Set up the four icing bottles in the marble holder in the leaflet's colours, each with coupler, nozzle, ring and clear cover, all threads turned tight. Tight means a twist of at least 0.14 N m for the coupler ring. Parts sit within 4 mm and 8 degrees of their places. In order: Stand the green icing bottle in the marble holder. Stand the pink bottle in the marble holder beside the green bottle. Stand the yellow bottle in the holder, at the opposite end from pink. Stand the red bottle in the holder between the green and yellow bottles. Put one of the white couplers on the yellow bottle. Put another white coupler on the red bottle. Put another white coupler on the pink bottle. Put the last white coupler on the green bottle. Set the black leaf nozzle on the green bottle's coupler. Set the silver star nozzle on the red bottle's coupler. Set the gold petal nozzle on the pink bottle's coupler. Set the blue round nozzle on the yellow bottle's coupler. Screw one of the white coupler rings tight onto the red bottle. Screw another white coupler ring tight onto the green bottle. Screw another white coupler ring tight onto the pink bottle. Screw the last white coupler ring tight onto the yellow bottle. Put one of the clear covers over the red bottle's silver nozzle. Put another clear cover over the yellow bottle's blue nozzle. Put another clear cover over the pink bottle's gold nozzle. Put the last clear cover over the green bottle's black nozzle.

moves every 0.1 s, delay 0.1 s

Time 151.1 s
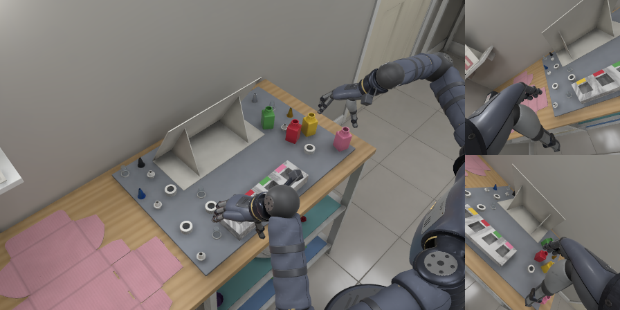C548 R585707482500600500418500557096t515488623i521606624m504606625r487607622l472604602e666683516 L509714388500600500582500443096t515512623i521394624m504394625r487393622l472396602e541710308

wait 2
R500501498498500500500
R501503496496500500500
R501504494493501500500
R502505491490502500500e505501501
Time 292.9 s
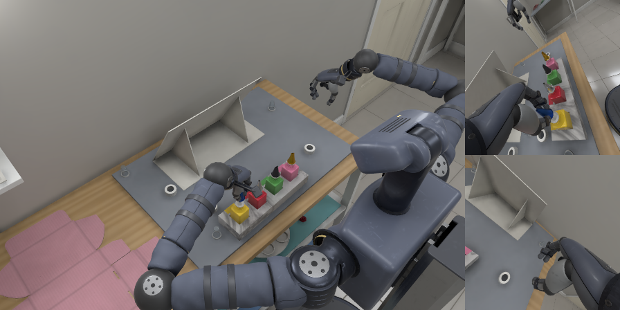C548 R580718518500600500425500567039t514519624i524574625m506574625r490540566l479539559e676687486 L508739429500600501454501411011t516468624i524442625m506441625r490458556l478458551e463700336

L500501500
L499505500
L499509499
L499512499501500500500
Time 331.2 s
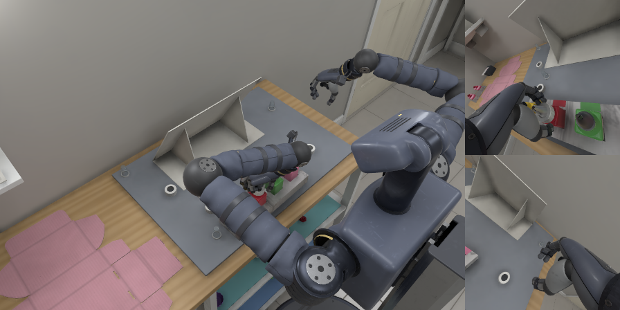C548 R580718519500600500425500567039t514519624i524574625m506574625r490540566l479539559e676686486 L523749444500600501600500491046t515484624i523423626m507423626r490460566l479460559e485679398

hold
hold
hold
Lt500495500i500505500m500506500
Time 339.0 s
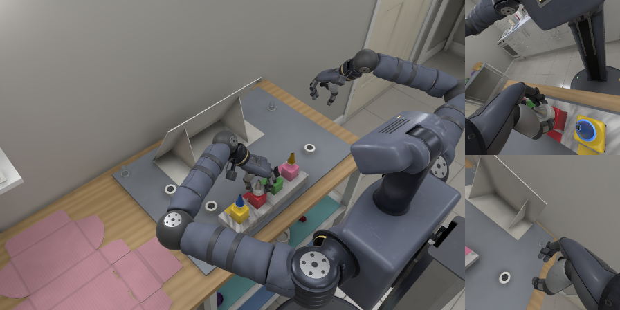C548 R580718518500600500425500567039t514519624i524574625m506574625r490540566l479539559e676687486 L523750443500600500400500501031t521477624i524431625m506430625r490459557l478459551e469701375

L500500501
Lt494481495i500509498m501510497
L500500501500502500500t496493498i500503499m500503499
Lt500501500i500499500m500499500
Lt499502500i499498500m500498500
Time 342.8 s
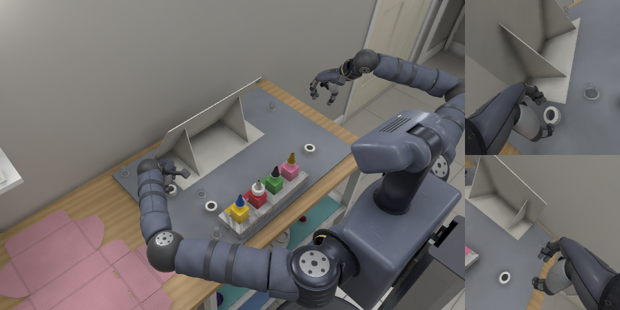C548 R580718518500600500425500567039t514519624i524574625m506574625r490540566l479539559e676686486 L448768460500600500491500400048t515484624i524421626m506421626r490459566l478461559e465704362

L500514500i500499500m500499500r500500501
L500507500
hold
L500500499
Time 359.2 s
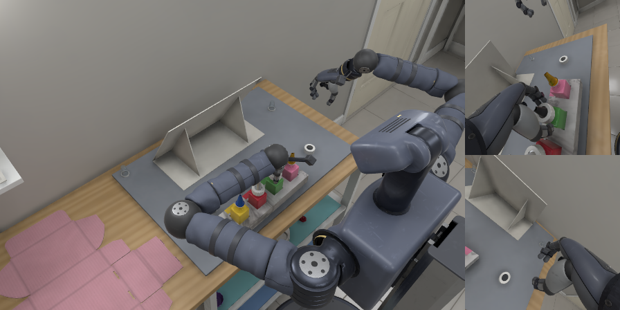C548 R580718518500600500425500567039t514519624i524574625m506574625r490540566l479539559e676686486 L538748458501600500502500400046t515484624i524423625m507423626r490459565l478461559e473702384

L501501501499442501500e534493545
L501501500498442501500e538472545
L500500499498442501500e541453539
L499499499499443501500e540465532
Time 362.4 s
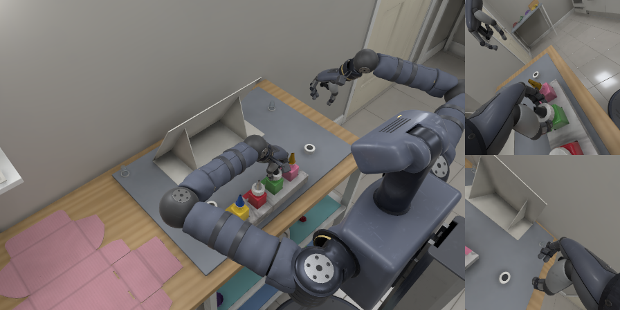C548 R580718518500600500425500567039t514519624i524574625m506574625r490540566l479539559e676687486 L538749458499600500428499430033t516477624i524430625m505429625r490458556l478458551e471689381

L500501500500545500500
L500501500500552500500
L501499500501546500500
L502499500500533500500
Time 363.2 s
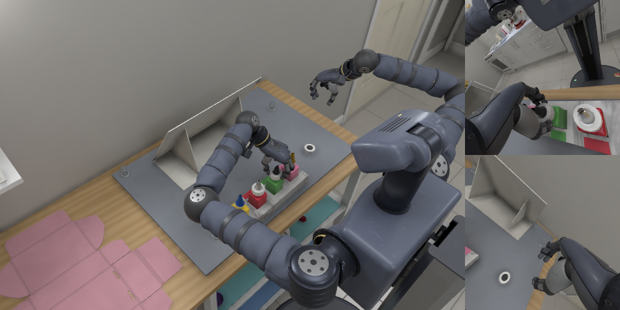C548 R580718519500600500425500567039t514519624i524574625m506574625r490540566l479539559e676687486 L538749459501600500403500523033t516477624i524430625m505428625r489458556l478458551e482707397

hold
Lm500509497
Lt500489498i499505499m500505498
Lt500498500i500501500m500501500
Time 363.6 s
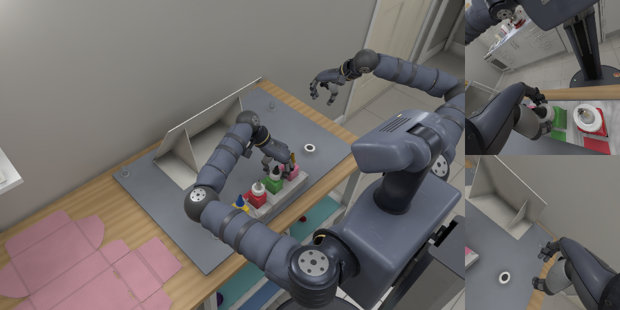C548 R580718519500600500425500567039t514519624i524574625m506574625r490540566l479539559e676687486 L538749459500600500403500523034t515478624i524430625m507429625r490457556l478458551e482707397

L500500500500496500500t500501500i500499500m500499500
L500500500500486500500t500502500i500497500m500497500
L500500499500474500500t500503500i500496500m500496500
L499500499500459500500t500504500i500495500m500495500r500501501l500501501e478496471
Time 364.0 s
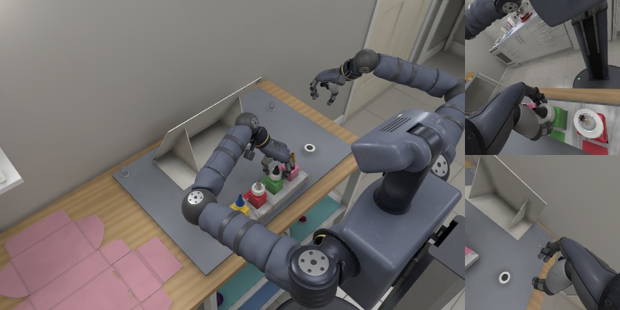C548 R580718519500600500425500567039t514519624i524574625m506574625r490540566l479539559e676686486 L538749459500600500400500509039t515481624i524427625m507426625r490457556l478458551e481707395

L499500499500450500500m500497500r500501502e476487467
L499499499500452499500r500502506l501502505e482478474
L501499499500457499500r500501504l501501504
L501499500500460500500l501502503
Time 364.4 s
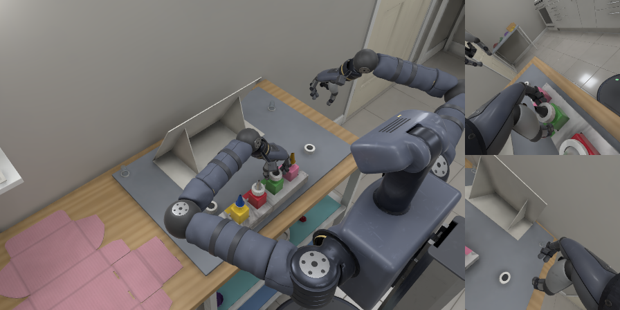C548 R580718518500600500425500567039t514519624i524574625m506574625r490540566l479539559e676687486 L538749458499600499418499443046t515484624i524423625m507422625r490459560l478460554e472702383

Re500501500 L501500500500462500500r500502503l501501503e496494493
L500500499500462499500r500502503e500517498
L500500499500459499500r500501503
L500500500500455500500l500500501
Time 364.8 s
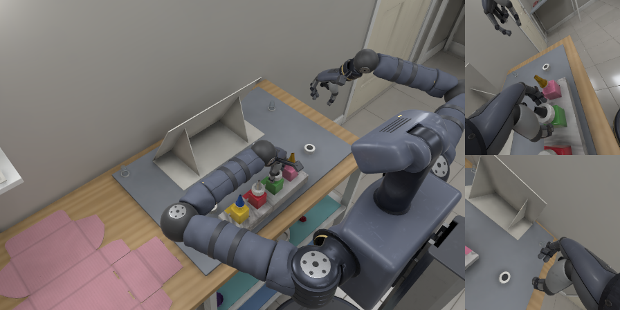C548 R580718518500600500425500567039t514519624i524574625m506574625r490540566l479539559e676687486 L538749458500600500472500404047t515484624i524423625m507422625r490461564l479462558e471701380

L501500501499452501500r500499501l500500501
L501500501499447501500r500499501
L500500501499444501500r500499501l500499501
L500501500499442501500e535490544
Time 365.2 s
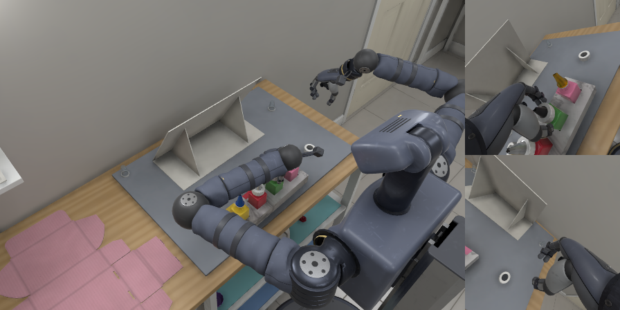C548 R580718518500600500425500567039t514519624i524574625m506574625r490540566l479539559e676687486 L538749458501600500538500407047t515484624i524423625m507422625r490460565l479462559e476702390

Re500500500 L501501500499442501500e540464543
L501500500499443501500e541453537
L500499500498445501500e538472529
L499499499498457501500
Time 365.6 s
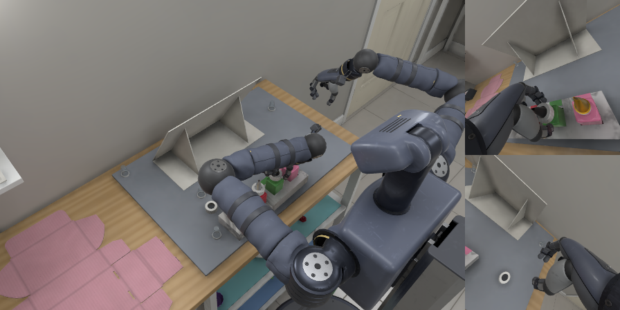C548 R580718518500600500425500567039t514519624i524574625m506574625r490540566l479539559e676687486 L538749459501600501595500468047t515484624i524423625m507422625r490460566l478461560e492691407

L499499499499471501500e517503512
L499500499499485500500
hold
hold
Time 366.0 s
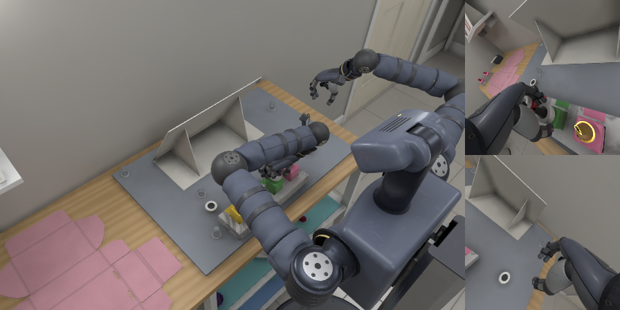C548 R580718518500600500425500567039t514519624i524574625m506574625r490540566l479539559e676686486 L538749459500600500600500505047t515484624i524423625m507422625r490460566l478461560e500690413

hold
Lt500495500i499505500m499505500
L500500500500501500500
Lt500495500i500505500m500505500
L500500499500503500500t500496500i500505500m500505500
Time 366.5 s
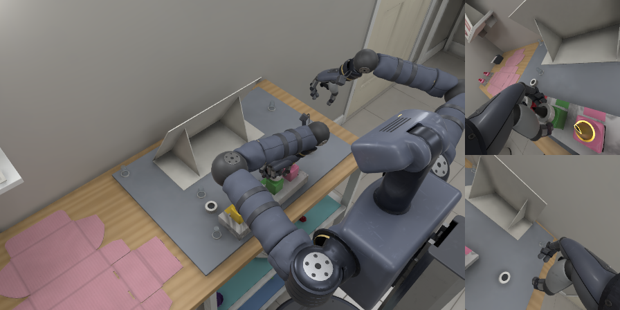C548 R580718518500600500425500567039t514519624i524574625m506574625r490540566l479539559e676686486 L538749459500600500600500504039t515481624i523427626m506426625r490460566l478461560e500690413

L500500499500511500500t500501500i500500499m500505500
L500500500500521500500t500491499i499505499m500504499r500500499l500500499
L501499500501536500500t501480495i499510498m500508497r500500497l501500497e485477486
L500500500501550500500t502475493i499513497m500509496e477470477
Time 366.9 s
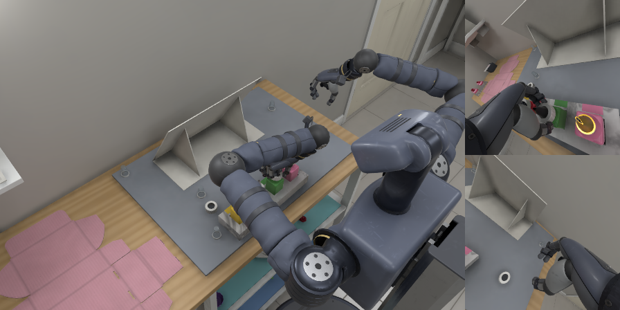C548 R580718519500600500425500567039t514519624i524574625m506574625r490540566l479539559e676687486 L538749459500600500598500480035t515479624i523428625m506429625r490460565l478461559e496686409

L500500499500556500500r500500497l501499497e465486468
L500499499500557499500t502475493i498514497m500511496r500500497
L500499500500557499500t502475492i498515496l500500498e462501459
L500499499501556500500m499512496r500500497l500500498
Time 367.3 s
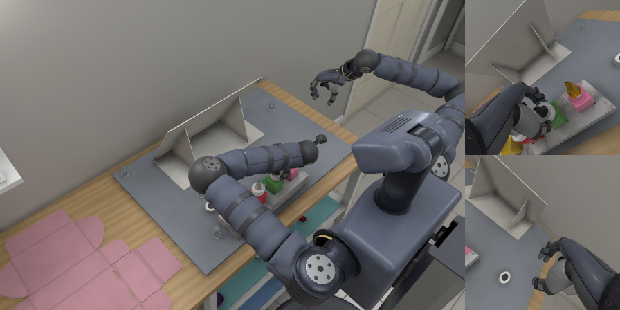C548 R580718518500600500425500567039t514519624i524574625m506574625r490540566l479539559e676687486 L538749459500600499550499414033t515477624i524428625m506429625r490460561l479460555e481682394

L500499499501551500500l500500498e474502464
L500499500501545499500
L499499501500540499500r500499498l500499498
L499499501500536499500
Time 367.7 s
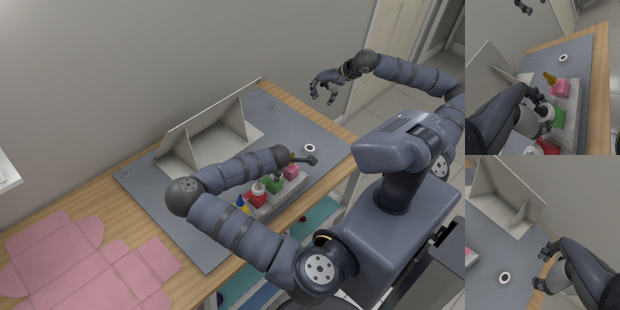C548 R580718518500600500425500567039t514519624i524574625m506574625r490540566l479539559e676687486 L538749458499600500486499401033t515477624i523428625m505430625r490460559l479460553e474682384

L499499501501534499500
L499499501501534499500r500499499l500499499
L500499501500535499500e497531502
Re500500500 L500499501500537500500e501550508
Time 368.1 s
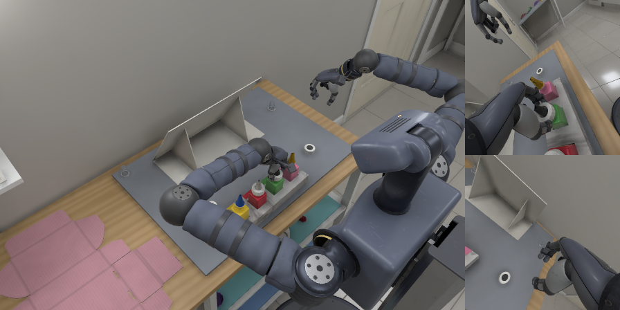C548 R580718518500600500425500567039t514519624i524574625m506574625r490540566l479539559e676687486 L538749458499600500437499422033t515477624i523428625m505430625r490459557l478459552e472685381

L500500500500539500500t501475492r499499499e508555515
L500501500500545500500
L500501500500551500500
L501500500500546500500
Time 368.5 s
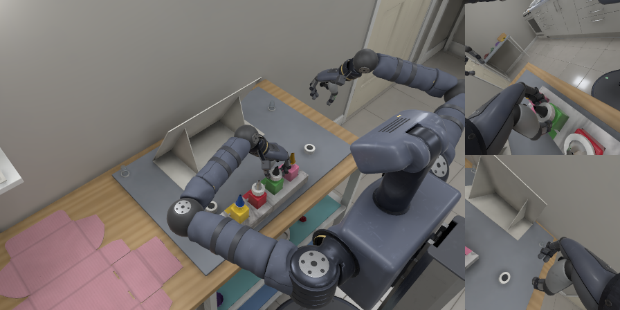C548 R580718518500600500425500567039t514519624i524574625m506574625r490540566l479539559e676687486 L538749458500600500404500472033t515477624i523428625m505430625r490458556l478458551e475704387

L502500500500534500500
L501499499500519500500
hold
L500499499500501501500
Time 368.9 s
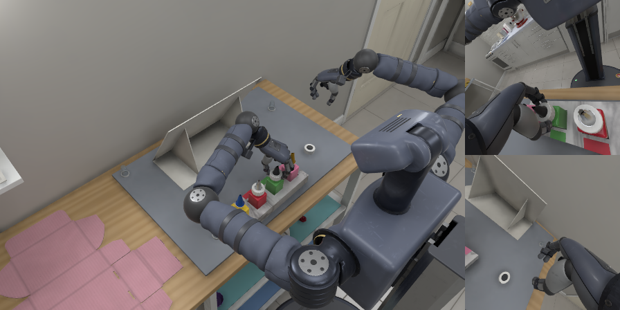C548 R580718519500600500425500567039t514519624i524574625m506574625r490540566l479539559e676687486 L538749459501600500403501524033t515477624i523428625m505430625r490458556l478458551e483707397

hold
Lt502478494i499513497m501510496
Lt501491498i500505499m500504499
L500499500500499500500t500501500i500499500m499500500
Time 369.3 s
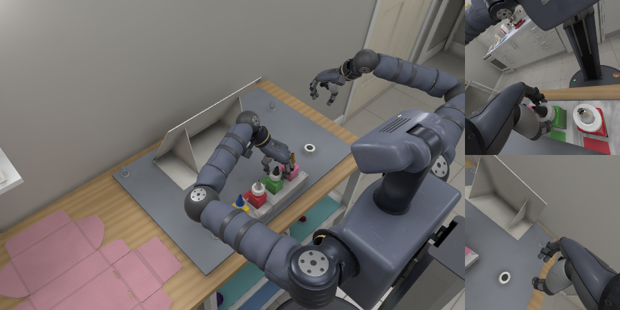C548 R580718518500600500425500567039t514519624i524574625m506574625r490540566l479539559e676687486 L538749459500600500403500524033t514477624i524429625m506430625r490458556l478458551e483707397

L500499499500491500500t500502500i499498500m499498500
L500499499500481500500t500502500i499497500m500497500
L499500499500466500500t500503500i500496500m500496500e481497476
L499500499500452500500t500504500m501496500r500500503l501502502
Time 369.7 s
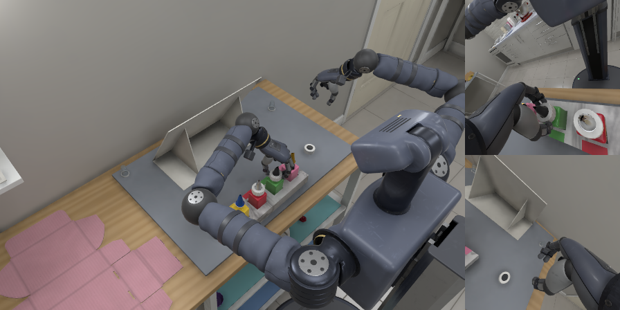C548 R580718519500600500425500567039t514519624i524574625m506574625r490540566l479539559e676686486 L538749459499600500400499503039t514481624i523426625m505427625r490458556l478458551e478706391

L500499499500451500500t501503500m501497500r500501504l500501503e478482469
L500499499501456499500r501503504l501502505
L500500500501458499500r500501505l500501504
L501500500500460500500r500501505l500500503
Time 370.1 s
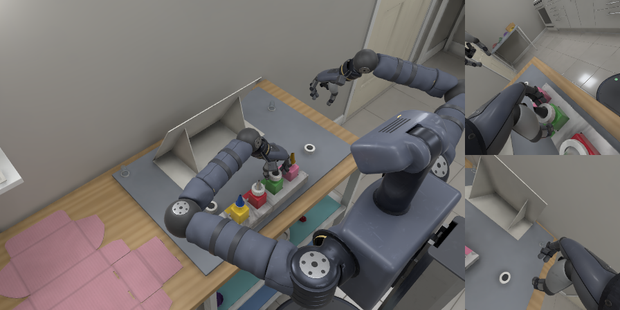C548 R580718518500600500425500567039t514519624i524574625m506574625r490540566l479539559e676687486 L538749458499600500418499443046t515484624i524423625m506423625r490459560l478460555e472701382

Re500500500 L501500499499462500500r500499503l500500502e499503497
L501500499500461499500r500500502l501500502e502521502
L500501500500458500500r500500502
L500500500500455500500
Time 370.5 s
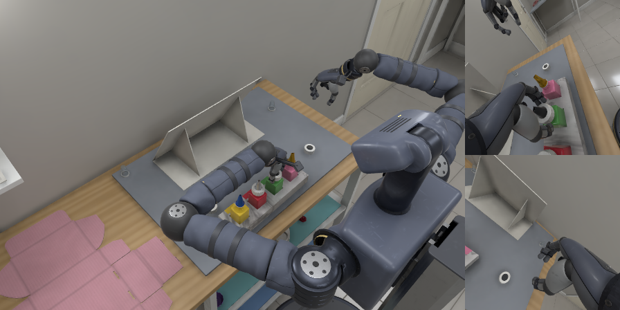C548 R580718518500600500425500567039t514519624i524574625m506574625r490540566l479539559e676687486 L538749458500600500471500404046t515484624i524423625m506423625r490460565l479460559e471702381

L500500500499451500500
L501501501499447501500l500501501
L501501501499443501500e534499545
L501501500499442501500e537477545
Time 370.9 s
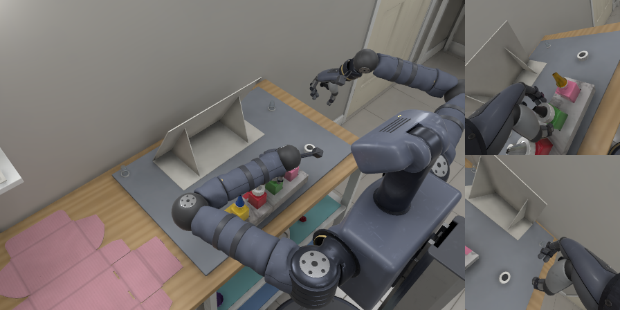C548 R580718518500600500425500567039t514519624i524574625m506574625r490540566l479539559e676687486 L538749458501600500535500406046t515484624i524423625m506423625r490460566l479461559e478703391

Re501497499 L500500499498442501500e541456541
L499499499498442501500e542461535
L499499499499450501500e534483525
L500500499499463501500
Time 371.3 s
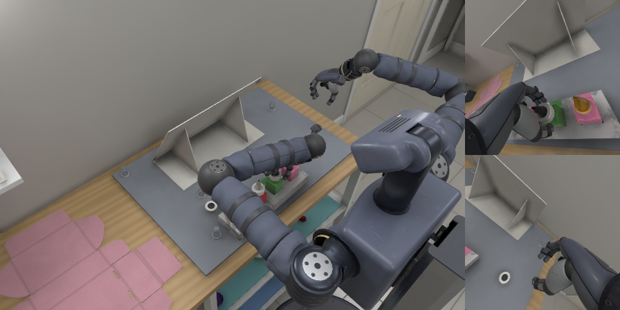C548 R580718519500600500425500567039t514519624i524574625m506574625r490540566l479539559e676686486 L538749459501600501594499467046t515484624i524423625m506423625r490460566l478461560e494690408

L499500500499477501500
L499500500499490500500e506499504
hold
hold
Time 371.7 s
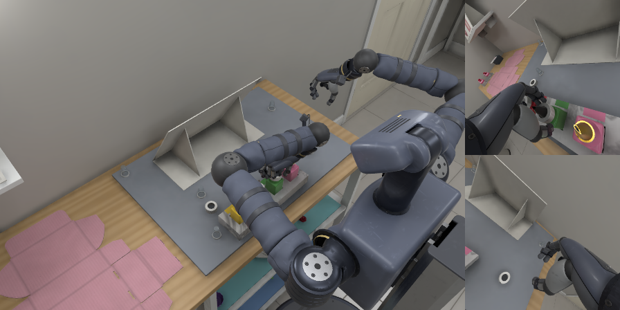C548 R580718519500600500425500567039t514519624i524574625m506574625r490540566l479539559e676686486 L538749459500600500600500504046t515484624i524423625m506423625r490460566l478461560e500691413

hold
Lt500495501i500505500m500505500
L500500500500501500500
Li500505500m500505500
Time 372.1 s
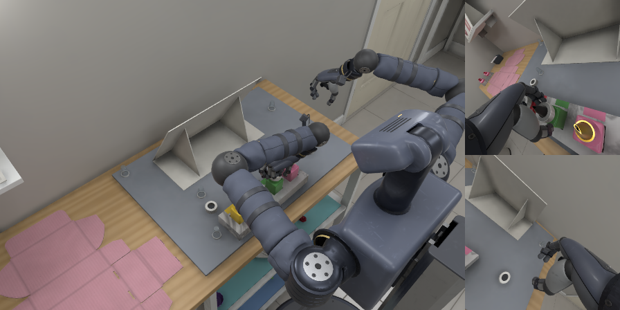C548 R580718518500600500425500567039t514519624i524574625m506574625r490540566l479539559e676686486 L538749459500600500600500504044t515483624i524424625m506424625r490460566l478461560e500690413

L500499499500503500500t500495500i500505500m500505500
L500499499500511500500t500494499i500502500m500502499
L500500500500521500500t501483496i499506499m500506498r500500497l501499498
L500500500500536500500t502473492i499512497m500511496e485477486
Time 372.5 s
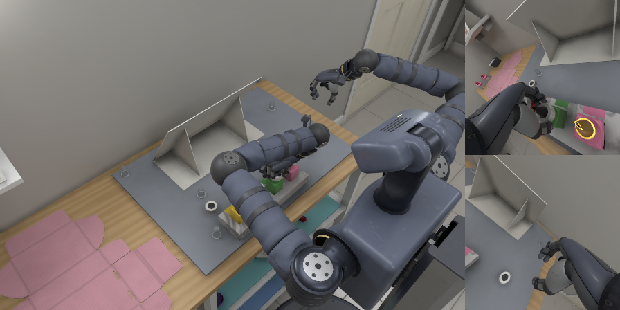C548 R580718518500600500425500567039t514519624i524574625m506574625r490540566l479539559e676686486 L538749458500600500600500496036t515480625i524428626m506428626r490460566l478461560e499690412

L500500500500550500500t502472491i498514496m500513495r500500497l501500497e476472477
L500499499500556499500t502472491i498516496m500515495r500500497l501500497
L500499499500557499500r500500497
L499499500501557499500r500500497l500500498
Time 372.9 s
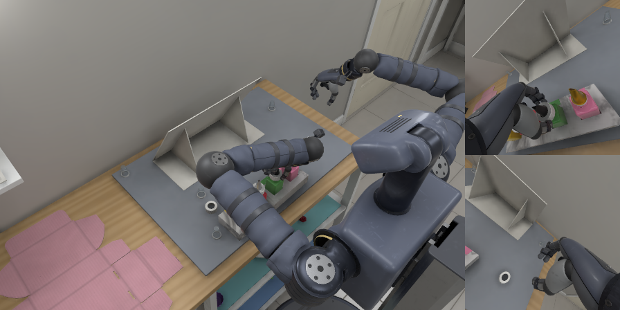C548 R581718518500600500425500567039t514519624i524574625m506574625r490540566l479539559e676686486 L538749459500600499575500434033t516477624i523428625m506429625r490460563l479461556e489682403

L500499500501556499500r500500497l500500498
L500499499501551499500e476500465
L500499500501544499500r500499497l500499498
L500499500501540499500
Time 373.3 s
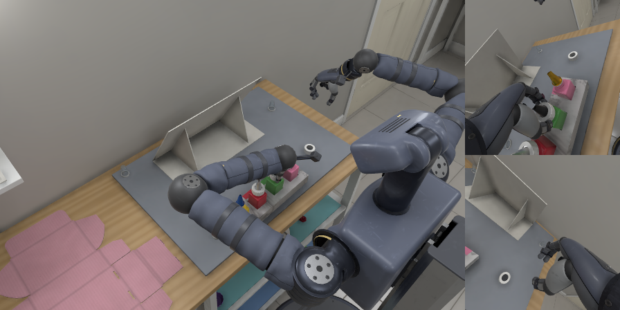C548 R580718518500600500425500567039t514519624i524574625m506574625r490540566l479539559e676686486 L538749458499600499502499400033t516477624i524428625m506429625r490460559l479461554e476682386

L500499501501537499500
L499499501501534499500t501472491r499499499l500499499
L499499501501532499500
L500499501501534500500t501473491r500499499l500499499e496532501
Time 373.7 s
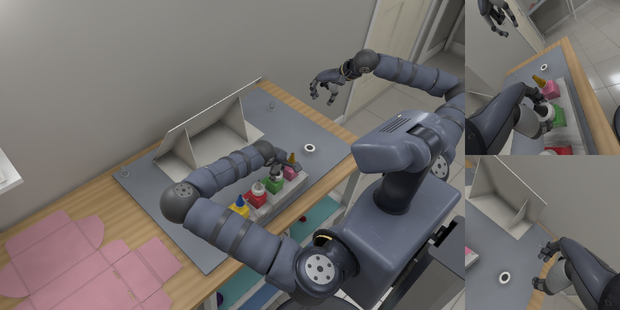C548 R580718518500600500425500567039t514519624i524574625m506574625r490540566l479539559e676686486 L538749458500600499443499418033t516477624i524428625m506429625r490459557l478459552e472685381

L500499501500537500500t500480495i499512498m499511497r500499499e499549507
L500500501500539500500t501477493i499513497m499512496r500498499e506556512
L500501500500544500500t501473492i499515496m500513495
L500501499500551500500t501471491m500514495
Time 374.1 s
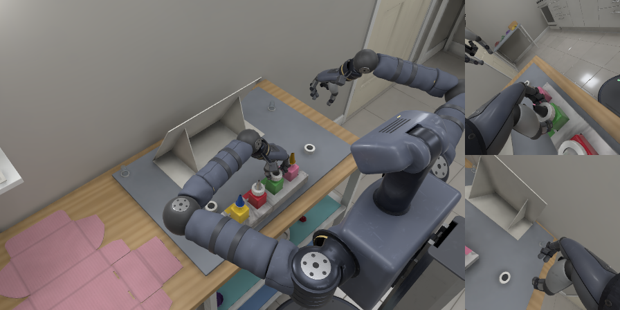C548 R580718518500600500425500567039t514519624i524574625m506574625r490540566l479539559e676686486 L538749459500600500411500454034t516477624i524428626m506429625r490457556l478458551e473701384

L502500500500547500500i498515496
L502500500500535500500
L501500499500520500500
hold
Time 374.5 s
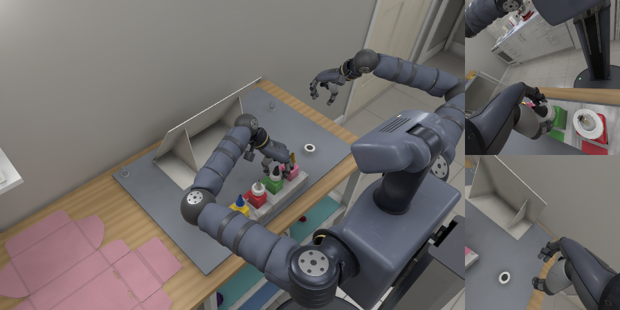C548 R580718519500600500425500567039t514519624i524574625m506574625r490540566l479539559e676686486 L538750459501600500402501520033t515477624i524429626m506429625r490457556l478458551e482707397

hold
Lt501477493i498513496m500511496
Lt500480495i499511497m500510497
hold
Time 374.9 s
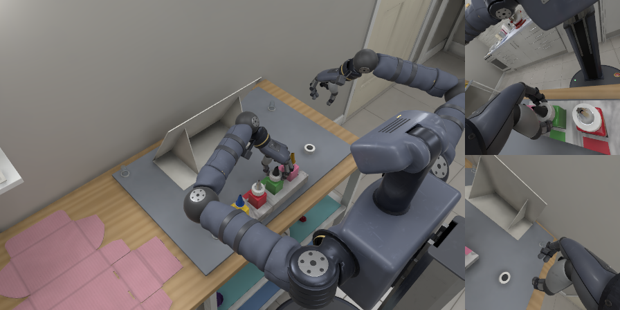C548 R580718518500600500425500567039t514519624i524574625m506574625r490540566l479539559e676686486 L538750459500600500403500523033t515477624i524429625m506429625r490457556l478458551e482707397

hold
L500498499
hold
L501499499500501500500
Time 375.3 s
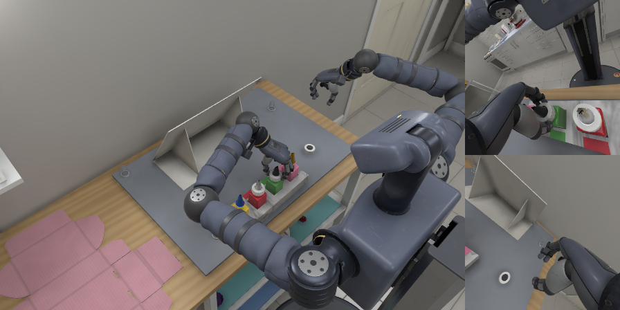C548 R580718518500600500425500567039t514519624i524574625m506574625r490540566l479539559e676686486 L538749459500600500403500523034t515478624i524429625m506429625r490457556l478458551e482707397

hold
hold
L500499500500499500500t501486497i499507499m500506498
L500499500500497500500t500497500i500502500m500502500
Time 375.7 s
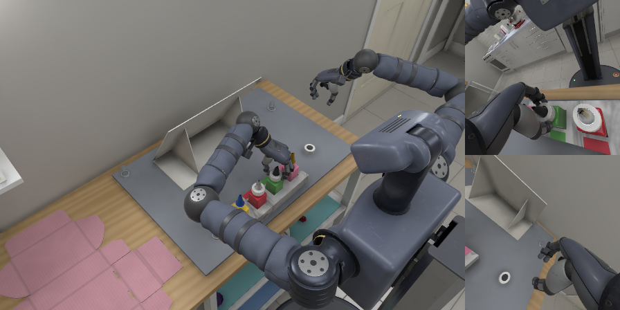C548 R580718519500600500425500567039t514519624i524574625m506574625r490540566l479539559e676686486 L538749458500600500403500524034t515478624i524429625m506429625r490457556l478458551e483707397

L500499499500490500500t500501500i500499500m500499500
L500499499500480500500t500502500i500498500m500498500
L499499499500465500500t500503500i500496500m500497500e481496476
L499500499500453500500t501504500i500495500m500495500r500501501l500500501
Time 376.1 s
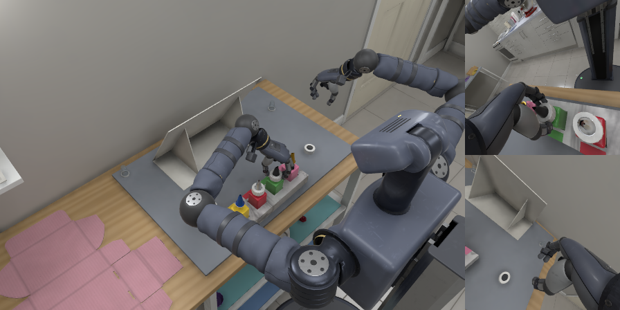C548 R580718519500600500425500567039t514519624i524574625m506574625r490540566l479539559e676686486 L538749459499600500400499492040t514481625i525426626m506427626r490457556l478458551e477706391

L500500499500452499500r500502504l501502503e480485471
L501499499500456499500i499498500r500501503l501502505e485478477
L500499500500459499500t500500499r500501506l500501503
Re499499500 L501500500500460499500e494487490
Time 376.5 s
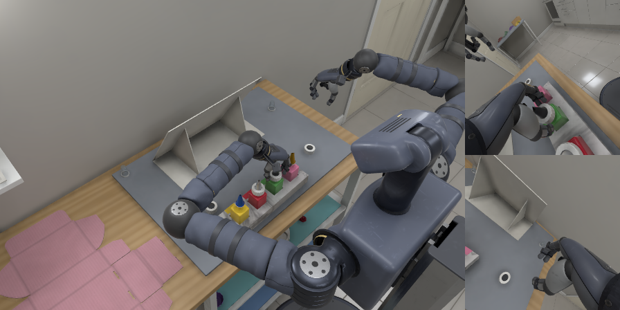C548 R580718518500600500425500567039t514519624i524574625m506574625r490540566l479539559e676685486 L538749458500600499428499431047t515484624i524423626m506423626r490459560l478460555e471698381

Re499500500 L501500499500461500500r500500503l500500502e498498497
L500500499500460500500r500500502
L500500500500458500500t500500501r500500502
L501500501500455500500l500500502
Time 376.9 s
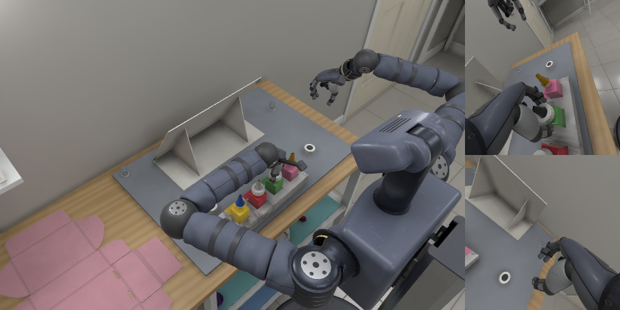C548 R580718518500600500425500567039t514519624i524574625m506574625r490540566l479539559e676685486 L538749458500600499473499404046t515484624i524422626m506423626r490459564l478460557e471698380

L501500501499451500500r500501501
L500501500499447501500r500501501
L500501500499445501500l501500501e532502542
L500501500499445501500e536491542
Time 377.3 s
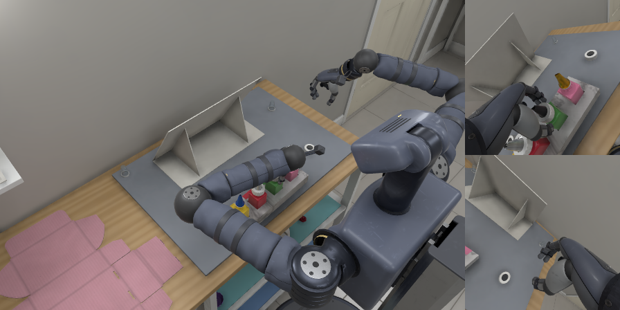C548 R580718518500600500425500567039t514519624i524574625m506574625r490540566l479539559e676685486 L538749458501600500555500417046t515484625i524422626m506423626r490460566l478460559e481699396

L501501500498445501500l501501501e539472539
L501500500498448501500e538465532
L500499500499459501500e530478522
L499499499499473501500
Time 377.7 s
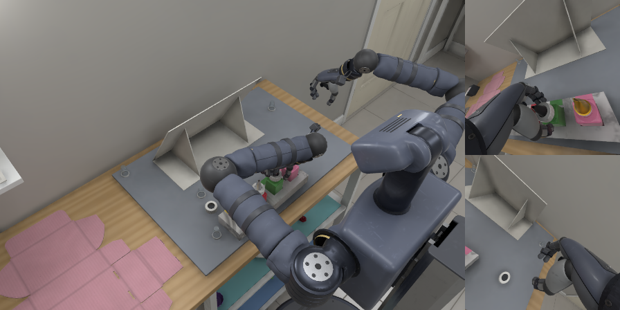C548 R581718519500600500425500567039t514519624i524574625m506574625r490540566l479539559e676686486 L538749459500600501597500475046t515484625i524422626m506423626r490460566l479461560e496689410

L499500499499487501500
L499501499499496500500
L500500499
hold
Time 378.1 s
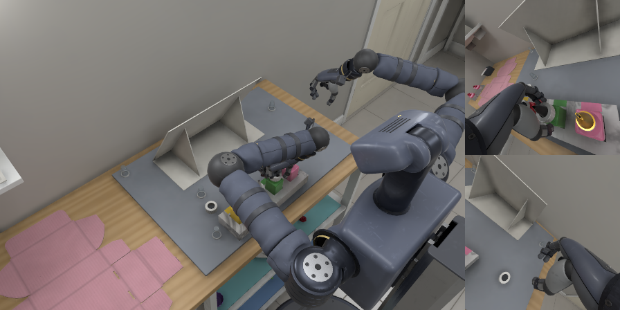C548 R580718518500600500425500567039t514519624i524574625m506574625r490540566l479539559e676686486 L538749458500600500599500487046t515484625i524422626m506423626r490460566l479461560e498689411

Lt500494500i500505500m500506500
hold
Lt500494500i500506500m500506500
L500500500500501500500t500495500i500503500m500501500
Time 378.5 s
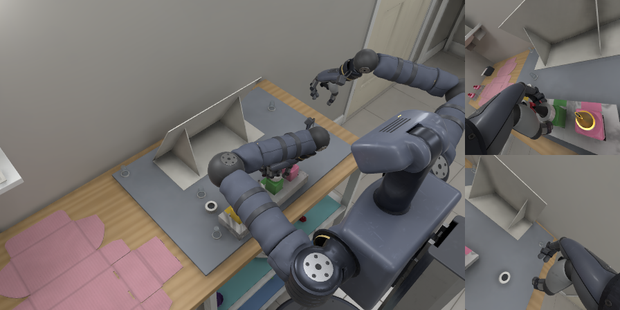C548 R580718518500600500425500567039t514519624i524574625m506574625r490540566l479539559e676686486 L538749458500600499599500487038t515479625i524426626m506427626r490460566l479461560e498689411

L500500500500503500500t501493498i500504499m500504498l500500499
L500500500500511500500t501482495i499509498m500510496r500500498l500500498
L500500500501523500500t502473491i498514496m499515494r500500497l501500497e489484490
L500500500501538500500t502472491i498514496r500500497e480475481
